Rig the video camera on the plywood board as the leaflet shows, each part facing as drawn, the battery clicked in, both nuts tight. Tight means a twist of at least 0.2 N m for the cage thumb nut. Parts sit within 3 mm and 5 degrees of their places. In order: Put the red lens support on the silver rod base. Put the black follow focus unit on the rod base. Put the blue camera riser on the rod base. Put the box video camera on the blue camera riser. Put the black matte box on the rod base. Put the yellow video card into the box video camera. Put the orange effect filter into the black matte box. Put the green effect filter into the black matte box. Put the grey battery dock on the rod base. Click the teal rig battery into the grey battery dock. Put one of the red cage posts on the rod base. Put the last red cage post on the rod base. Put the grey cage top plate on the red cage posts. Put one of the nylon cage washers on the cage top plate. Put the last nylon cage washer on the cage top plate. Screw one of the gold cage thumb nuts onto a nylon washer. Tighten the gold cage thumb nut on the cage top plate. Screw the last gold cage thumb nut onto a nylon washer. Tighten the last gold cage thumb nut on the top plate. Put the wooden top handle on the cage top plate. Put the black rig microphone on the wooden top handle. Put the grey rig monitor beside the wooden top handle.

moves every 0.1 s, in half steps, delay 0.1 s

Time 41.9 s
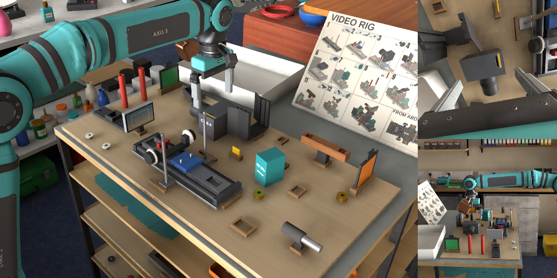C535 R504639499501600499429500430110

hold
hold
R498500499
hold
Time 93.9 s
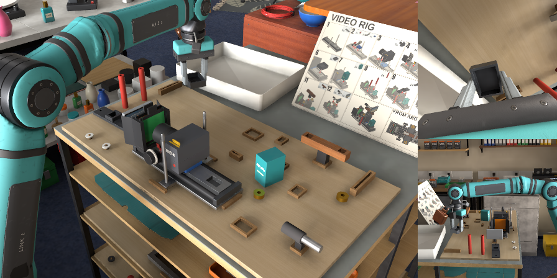C535 R490640531500600501405500470049

R519422354498546499500
R519430349498548499500
R521438346498550499500
R521444343498550499500
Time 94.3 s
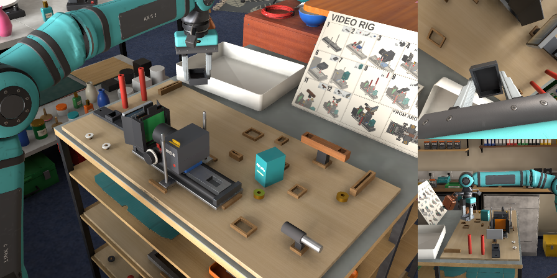C535 R493629511500600501400500492049

R520452340498550499500
R520460340498550499500
R521466339500552500500
R522474337500552500500
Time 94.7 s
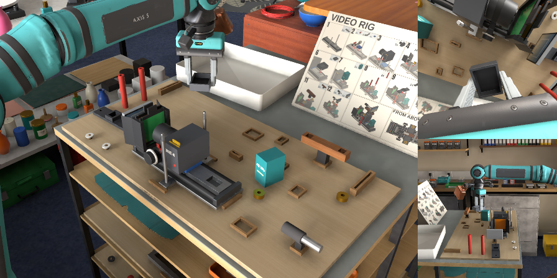C535 R496621486500600501402500519049

R521484334498552499500
R521496334498552499500
R521514339498552499500
R520534345498550499500
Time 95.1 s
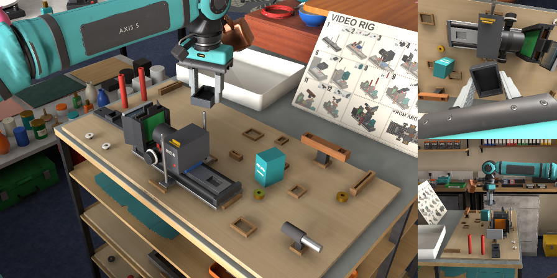C535 R499618460500600501412499547049

R516564364498542499500
R514590389497534501500
R509608428498522499500
R505612462
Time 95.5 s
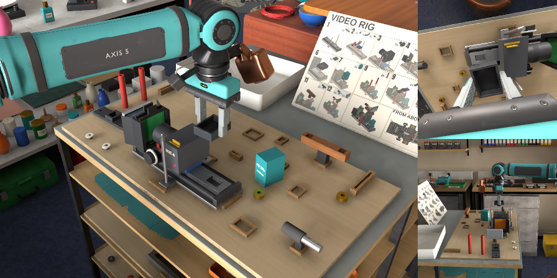C535 R502629436499600501427499569049

R500602484
R498588495
R496566498
R498548499500500500500
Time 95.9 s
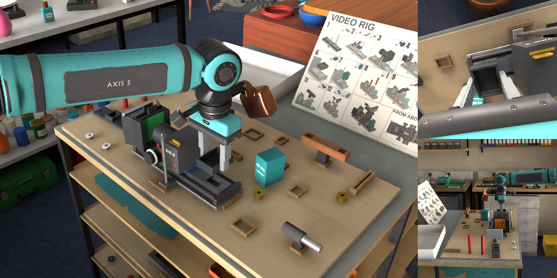C535 R503644433500600500430500571049

R498528499
R498512499
hold
hold
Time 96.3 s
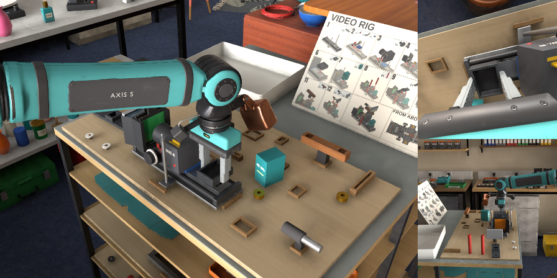C535 R503650433500600500430500571049

hold
R497500501
R496502503
hold
R496502500
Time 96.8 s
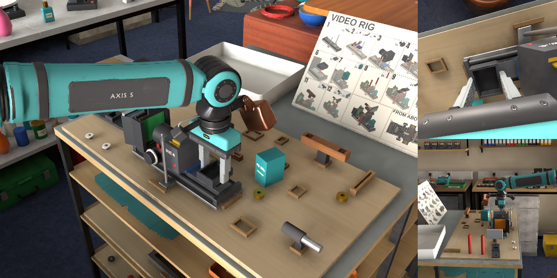C535 R503651433500600500430500571049

R496504498
R496508498
R498514499
R497516501
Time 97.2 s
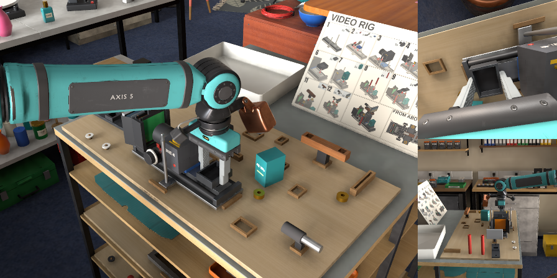C535 R503652433500600500430500571049

R498514499
hold
hold
hold
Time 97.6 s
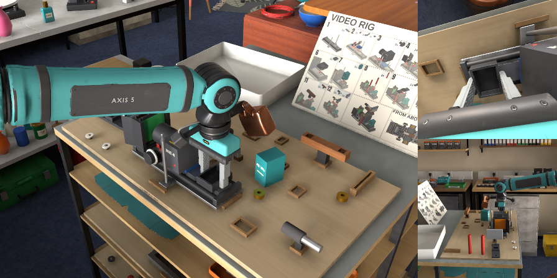C535 R503654433500600500430500571049

R498500499498500499510
R498500499498500499506
hold
R496498498500500500500
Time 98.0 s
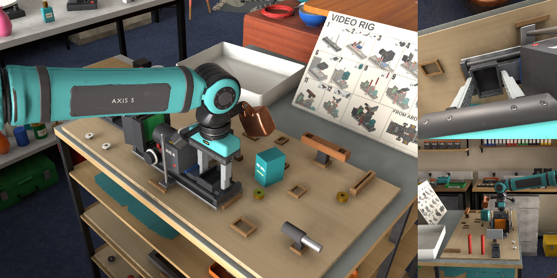C535 R503655433500600500430500571055

hold
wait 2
R497472501
R500446500
R508422502500502500500
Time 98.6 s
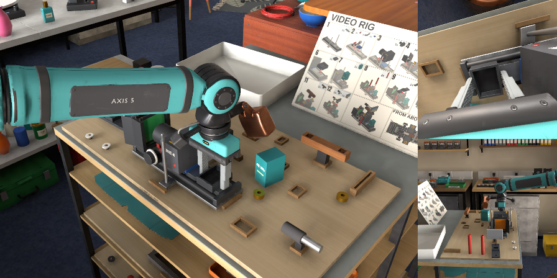C535 R503653433500600500430500571055

R521416507500506500500
R551428516500510500500
R579440526500516500500
R609456534500522500500
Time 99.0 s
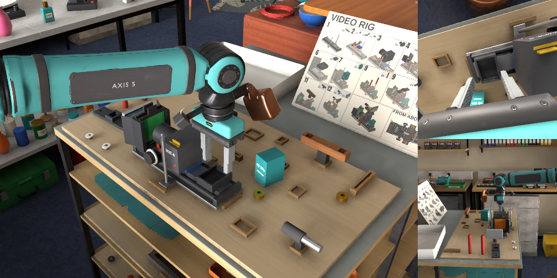C535 R506642434500600500431500573055

R629468539500526500500
R629486539500526500500
R615504535500522500500
R582522526500516500500
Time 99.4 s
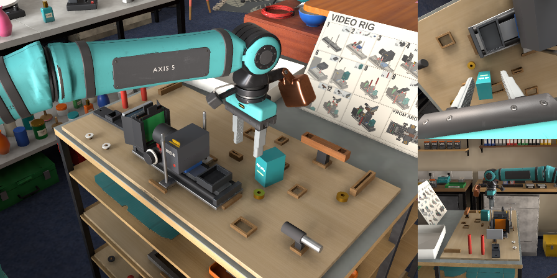C535 R524636440500600500441500581055

R547532514
R520528506
hold
hold
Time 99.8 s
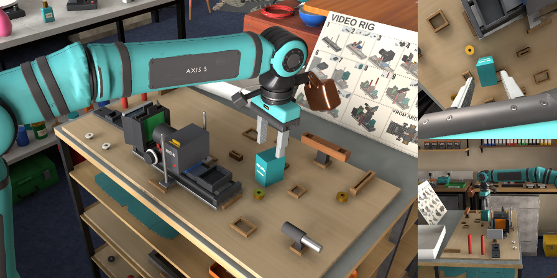C535 R535641443499600500447499585055

hold
hold
R498512499501502498500
R497526501499504497500
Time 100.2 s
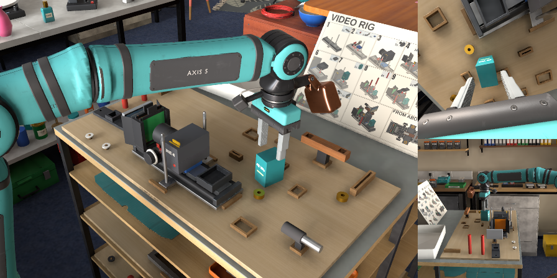C535 R536642443499600500447500585055

R497538501
R497540501
R496534498500502500500
R498526499
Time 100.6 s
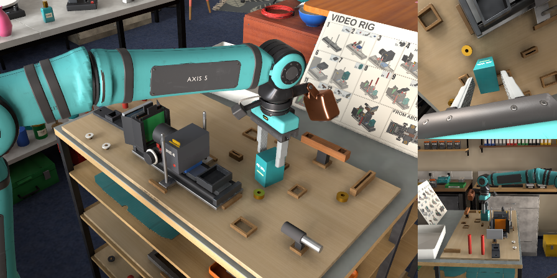C535 R536648443500600500449500586055

hold
hold
hold
R496498498501500498460
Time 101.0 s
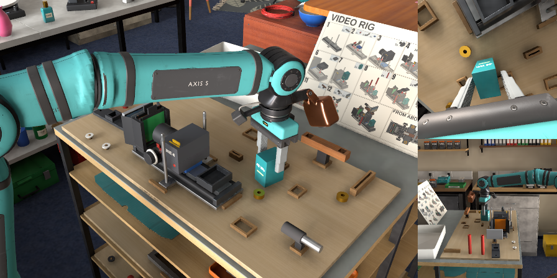C535 R536651443500600500449500586055

R496498498500500500460
R496498498500500500460
R498496499500500500490
R498496499500500500490
R498496499500500500490
hold
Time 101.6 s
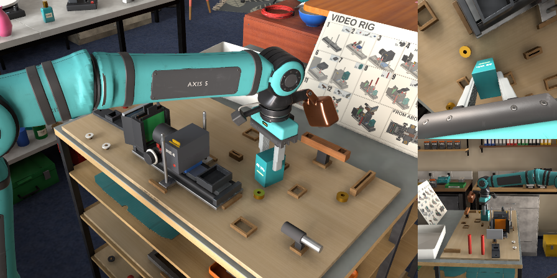C535 R536651443500600500449500586040

hold
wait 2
R496476500
R490454497501498498500
R464428490501492498500
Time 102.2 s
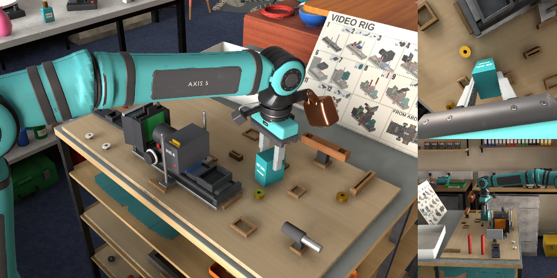C535 R536650443500600500449500586040

R434412478500486500500
R401414469500480500500
R379422463500476500500
R376444461500474500500
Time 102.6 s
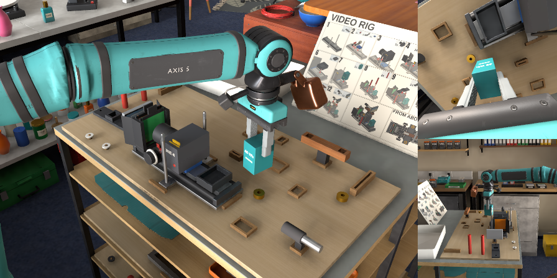C535 R526637440501600500443500582040

R382462462500474500500
R400486467499478502500
R418506474499484502500
R448520483499490502500
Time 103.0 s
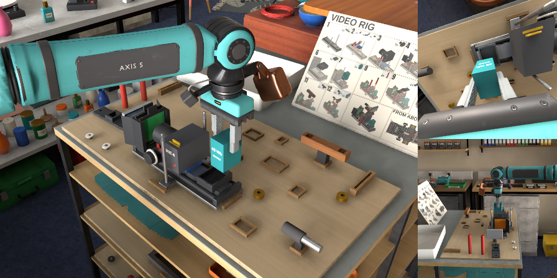C535 R508632435501600500432500573040

R471528491
R488520496
hold
hold
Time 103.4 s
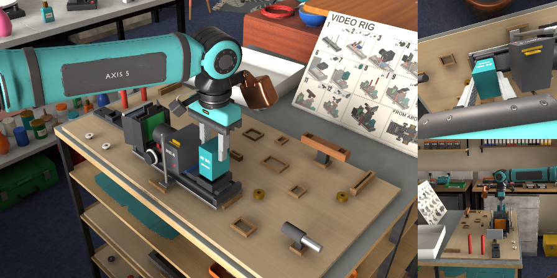C535 R503637433500600500430500571040

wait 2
R496500498503500499500
R496504498504500497500
R496508498
R496508498
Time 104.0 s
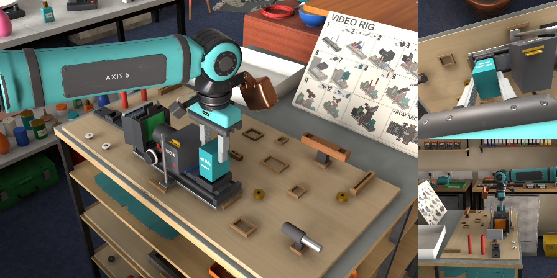C535 R503638433500600501430500571040

R498514499
R498518499
R498522499
R497524501
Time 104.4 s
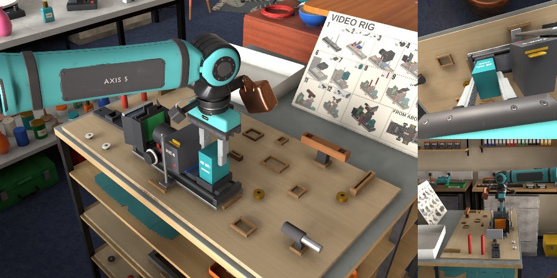C535 R503640433501600501430500571040

hold
hold
R498508499
hold
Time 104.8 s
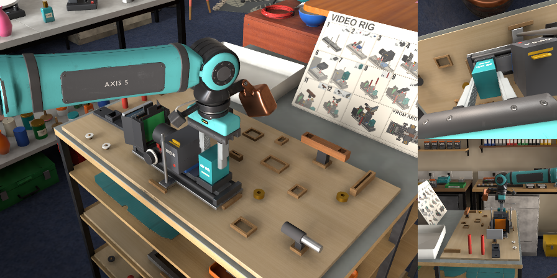C535 R503642433501600501430500571040

hold
R498498499
R498488499
hold
hold
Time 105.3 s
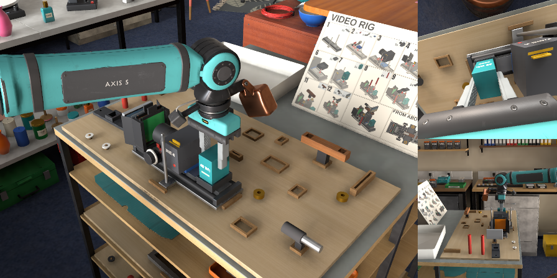C535 R503641433501600501430500571040

hold
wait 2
R497496501
R497498501
hold
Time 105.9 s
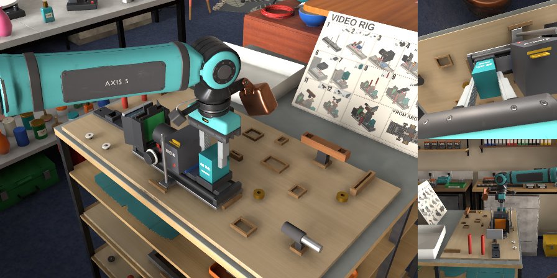C535 R503641433501600501430500571040

R498500499501500498510
R498498499501500498505
hold
hold
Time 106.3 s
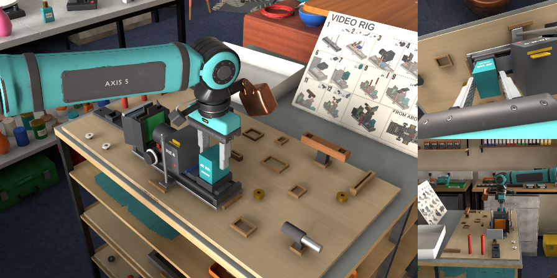C535 R503641433501600501430500571046

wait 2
R496474498
R496448500
R496418503
R493406510
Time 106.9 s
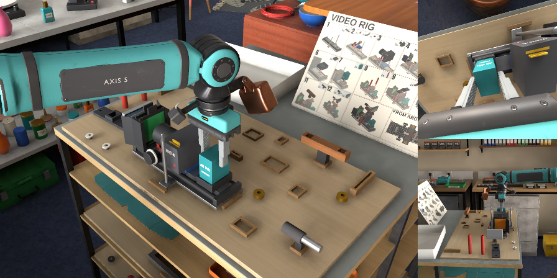C535 R503638433501600501430500571045

R483412527
R471428550
R457446581
R443458606499500502496
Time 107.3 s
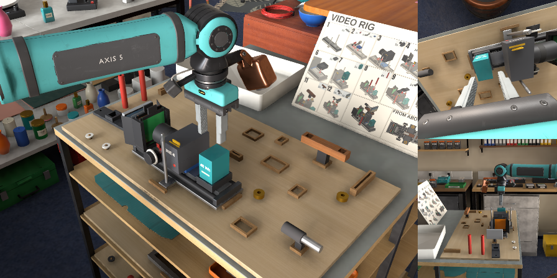C535 R501625437502600501430500571045

R432468627
R426476642499500502496
R421484651
R418488653502500501496
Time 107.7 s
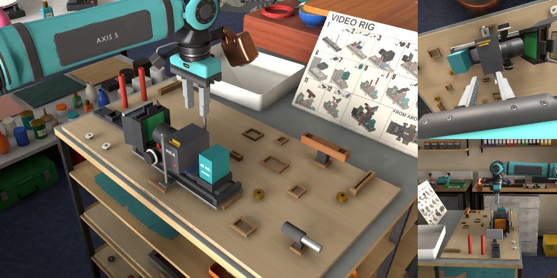C535 R492619455501600500430501571037

R418496653
R418498653
R420504654
R420506654
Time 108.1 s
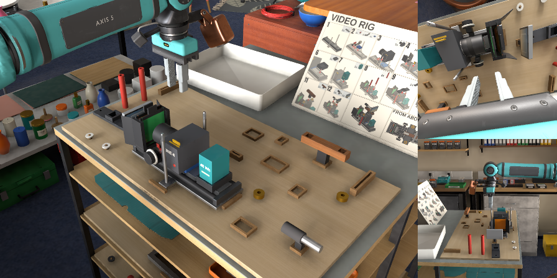C535 R480618480501600500430501571033

R420510654
R420512654501500503500
R421518653
R421522653
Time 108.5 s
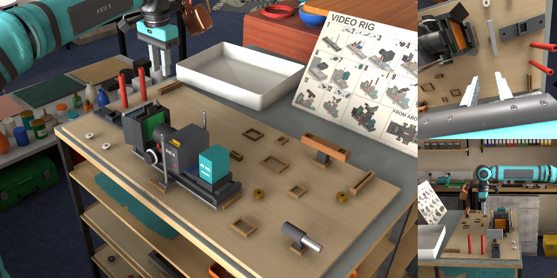C535 R468619504501600500430501571033

R422528646
R425530639
R437536623
R448540601
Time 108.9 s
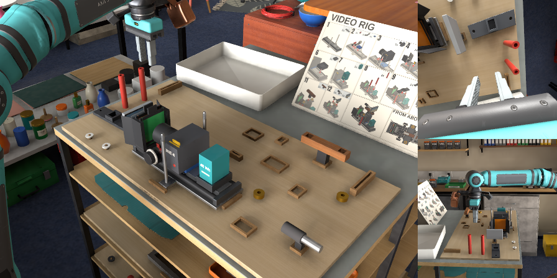C535 R456624528500600500430500571033

R465544570
R478542541
R489530517
hold
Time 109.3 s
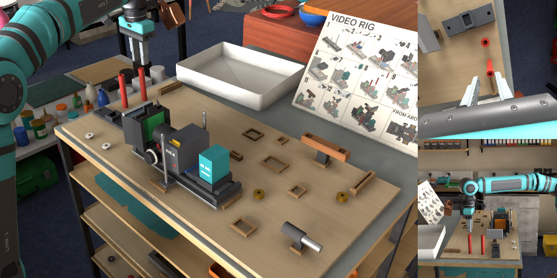C535 R449631542500600500430500571033

hold
hold
R501498498
hold
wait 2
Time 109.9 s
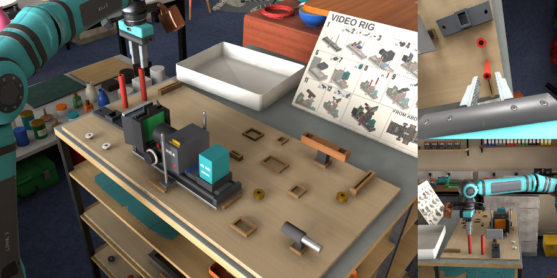C535 R448633543500600500430500571033

R501498498
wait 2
R501514498
R503530499
R503544499
R501546498
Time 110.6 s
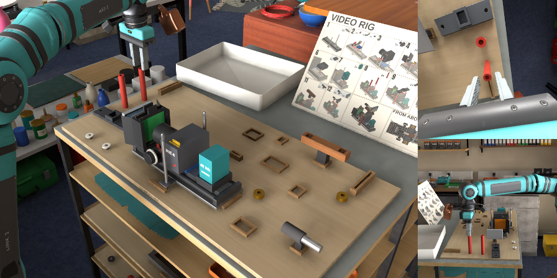C535 R449637543500600500430500571033

R499538497
R499530497
hold
R501508498
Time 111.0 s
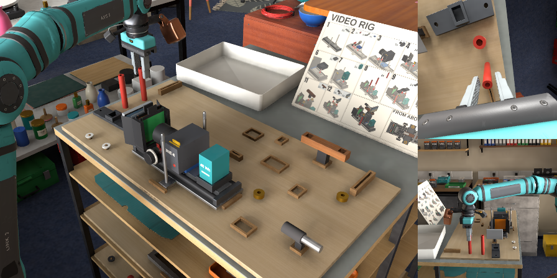C535 R449642543500600500430500571033

hold
R499498497500500500467
R499498497
hold
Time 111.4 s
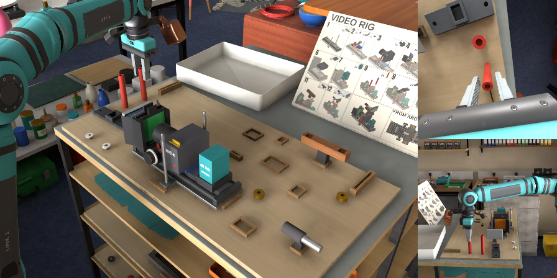C535 R449643543500600500430500571022

hold
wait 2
R501476498
R501454498
R504430493
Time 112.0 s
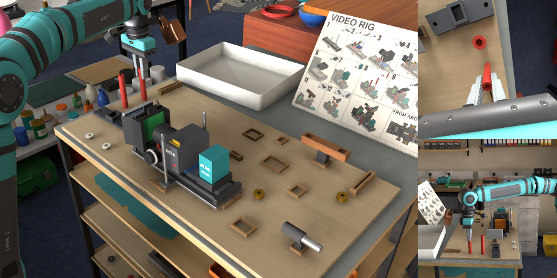C535 R449641543500600500430500571017

R507418483
R518420467
R530424448
R544430426
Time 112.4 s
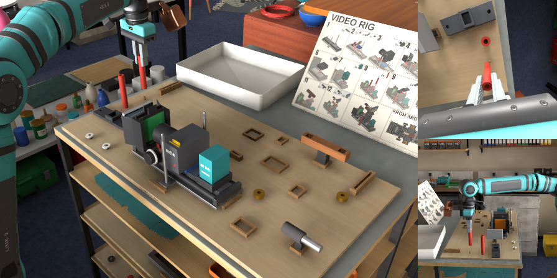C535 R450630540500600500430500571017

R554430408
R566430390
R572430378
R577432369
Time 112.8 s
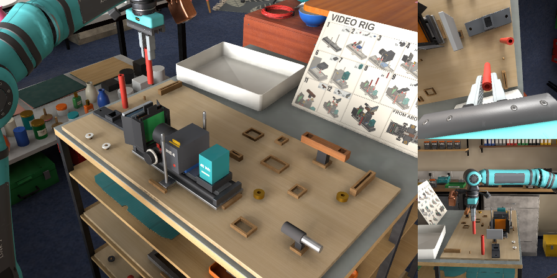C535 R459619526500600501430499571017

R581434366
R582440365
R583444363
R582448360
